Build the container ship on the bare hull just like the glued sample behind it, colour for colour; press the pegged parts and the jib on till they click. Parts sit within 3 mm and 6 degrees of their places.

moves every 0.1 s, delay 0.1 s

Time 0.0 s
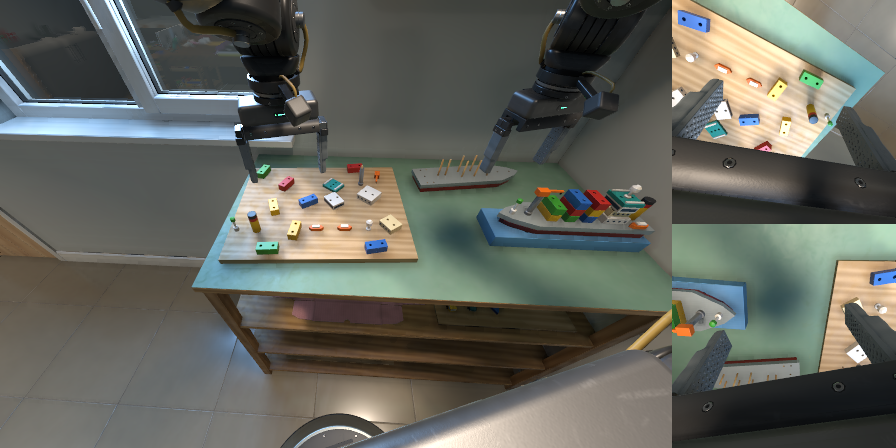C546 R585567354500600500403500476110e613487297 L479566345500600500403500475110e450483281 E486546

hold
L493500498
L483500495
L467500492
L454499488
L451499487
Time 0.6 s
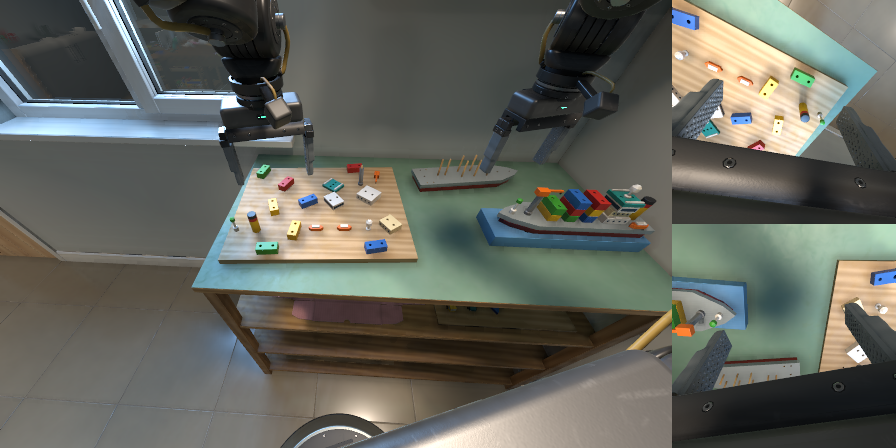C546 R585568354500600500403500476110e613487297 L472566343500600500403500475110e445481280 E486546

L458499489
L474500493
L488500497
hold
hold
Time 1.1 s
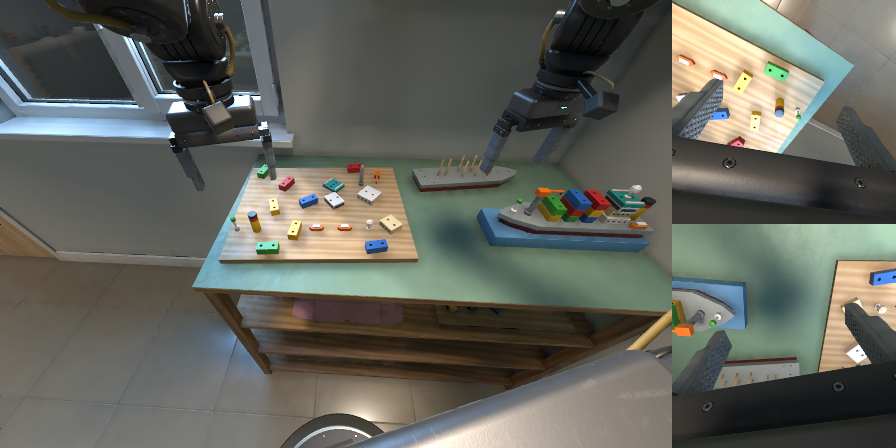C546 R585567354500600500403500476110e613487297 L458566340500600500403500475110e435477276 E486546

hold
R499498499 L499499500
R499495499e500495500 L500495500e500496500
R500488500e500488500 L500488500e500488500
R500480500e500480500 L501480499e500480500
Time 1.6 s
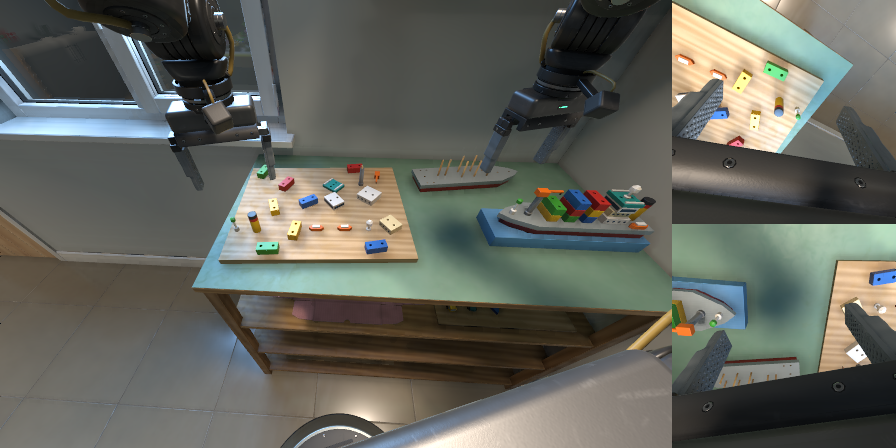C546 R585567353500600500403500476110e613488297 L458566340500600500403500475110e435477276 E486546

R500473500e499475499 L500473499e500475499
R500469499e498472498 L500469499e501474498
R500471499e499474499 L499471500e501474498
R499475499e500476500 L500475500e500476500
R500476500e500476500 L500477500e500476500
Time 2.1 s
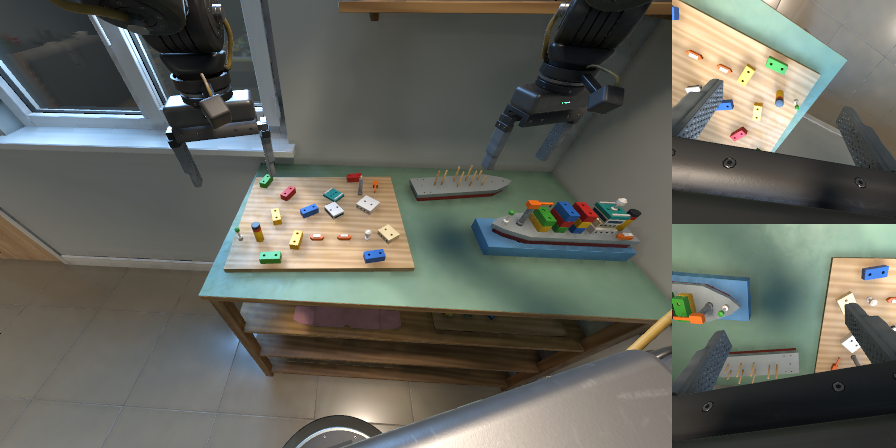C546 R585565354500600500403500476110e612488297 L458564340500600500403500475110e435477275 E486546

R500477501e500476500 L500477500e499476501
R500476500e500476500 L500476500e500476500
R499476499e500477500 L500476499e500476500
R499476499e500477500 L500477499e500476500
R500481500e502479502 L500481499e499478502
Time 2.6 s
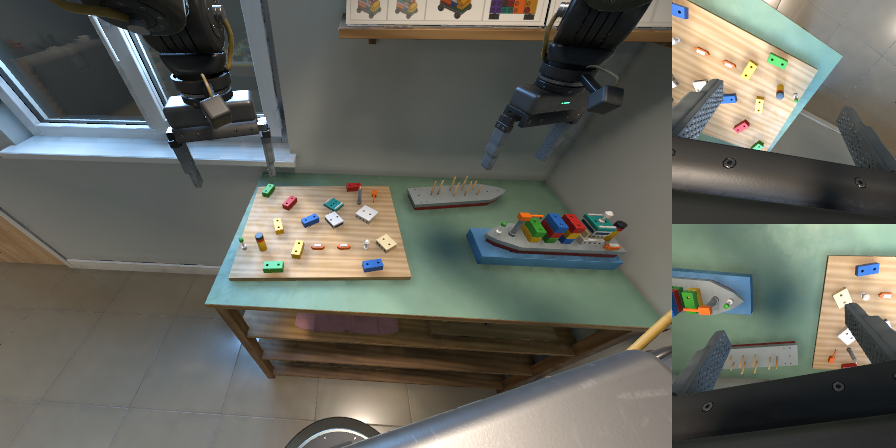C546 R585566353500600500403500476110e612488297 L458564340500600500403500475110e435477275 E486546

R500489500e502485502 L500489500e499484503
hold
hold
hold
hold
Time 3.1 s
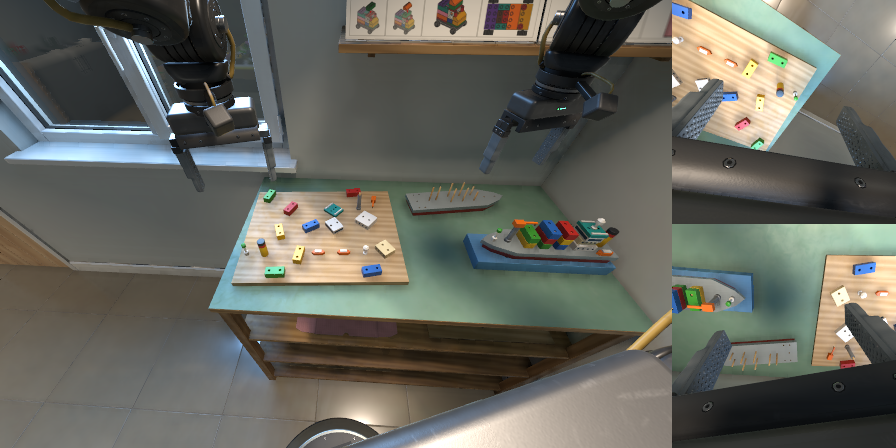C546 R585568353500600500403500475110e613487297 L458567340500600500403500475110e435477276 E486546

hold
hold
R502499500
R505499500500501500500
R510500498501503501500
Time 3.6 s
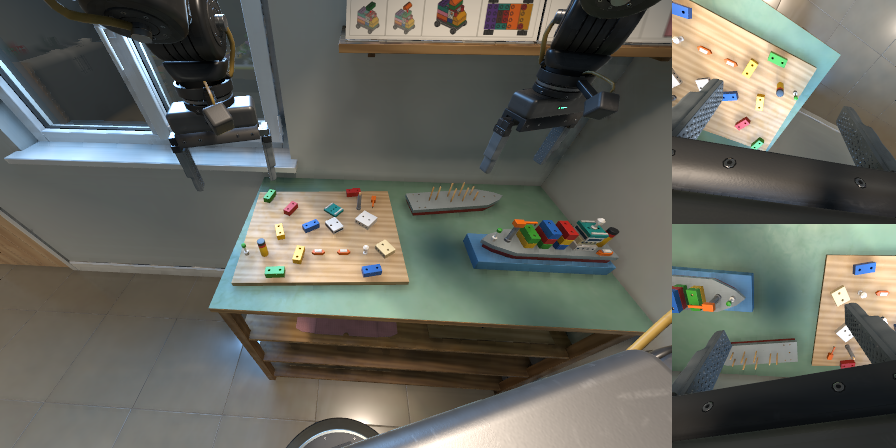C546 R585567353500600500403500475110e613487297 L458566340500600500403500475110e435477276 E486546

R515500496502504502500
R521501494502505503500e518505485
R525502493502506503500e520506483
R528504491502507504500e524508480
R530507489502507505500e528513478
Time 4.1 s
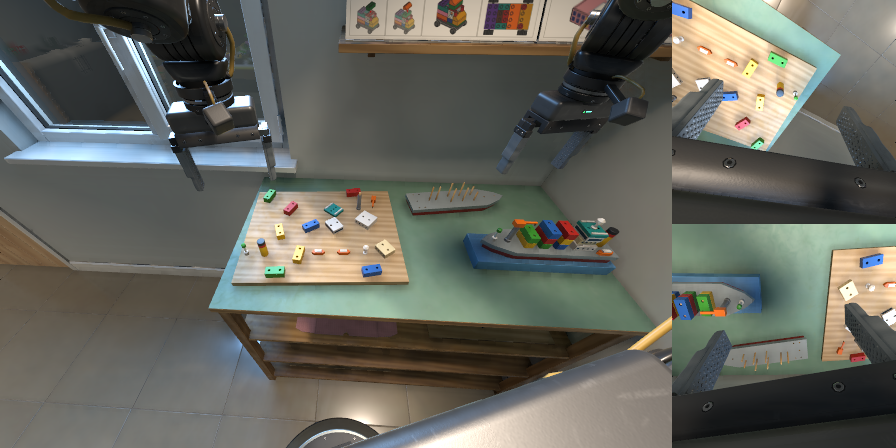C546 R593568351496600503402497483110e619489292 L458566340500600500403500475110e435477276 E486546

R532510487502508506500e531518475
R531515486502508507500e532522474
R529520484502508508500e534528474 L500499500
R525525484501508509500e534533475
R520531483501507510500e533538477
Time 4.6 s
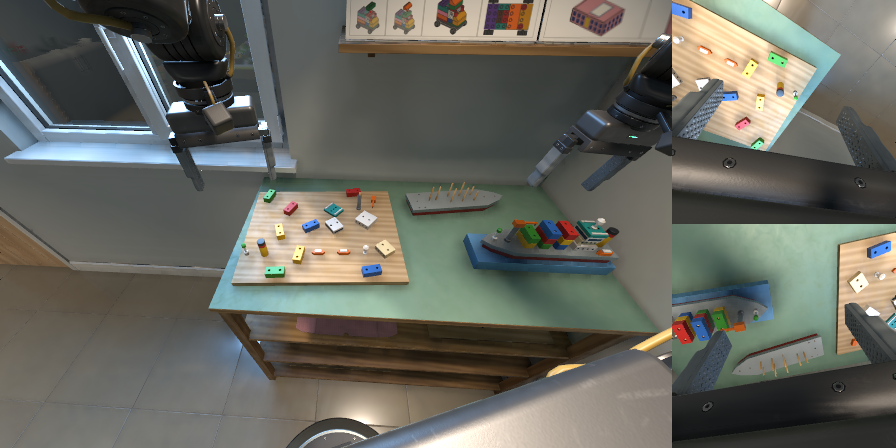C546 R608575345486599507401486495110e634498281 L458566340500600500403500475110e435477276 E486546

R513536484500506511500
R505541485499505512500
R496545486498504513500
R486547489497503513500e521556496
R475548492496501513500e516559504
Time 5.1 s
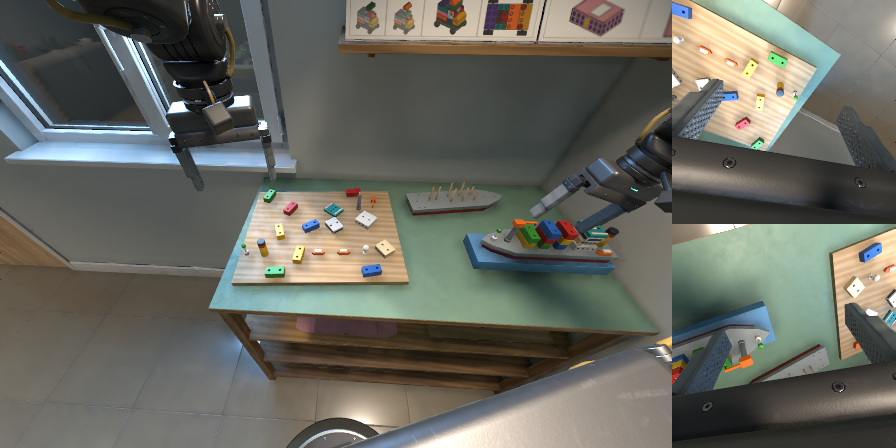C546 R611591339469595509405469504110e649520272 L458566340500600500403500475110e435477276 E486546

R464548494495499513500e510561513
R454545496495496512500e504558520
R445541498496494511500e498555527
R438536498496491509500e492553533
R433529499497489508500e486547540
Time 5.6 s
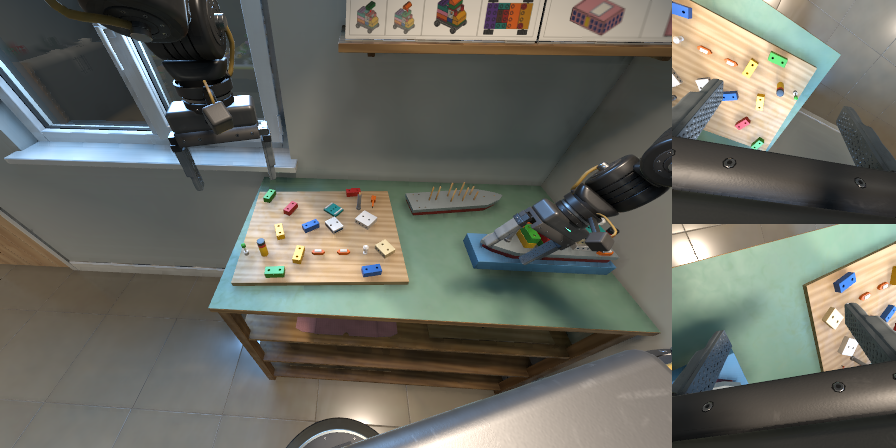C546 R594612336451587501413451504110e653547278 L458566340500600500403500475110e435477276 E486546

R431522499497487506500e479537546
R431517499498485503500e473529550
R433511497500484501500e469522551
R436507496502483499500e465512552
R441504495503482497500e462502551
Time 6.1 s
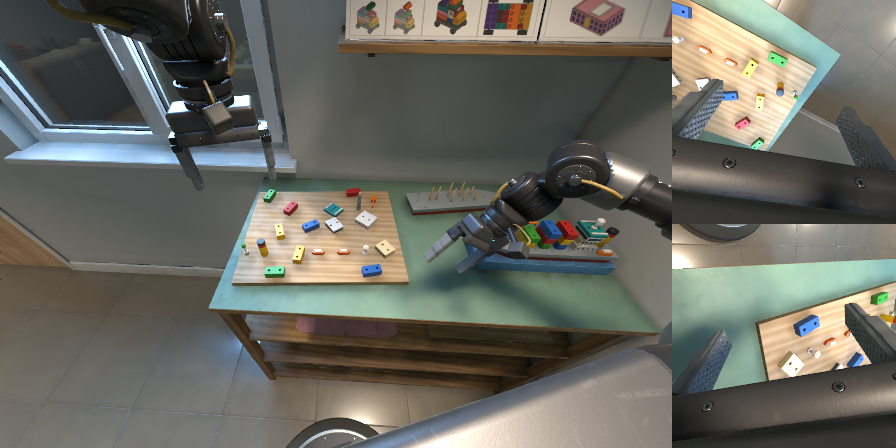C546 R560623335445582485419444485110e643564299 L458566340500600500403500475110e435477276 E486546

R449501495504482494500e458492552
R457499495505483492500e458485547
R463497496507483491500e458478542
R471496497508484490500e459474536
R478495498508485489500e459470533
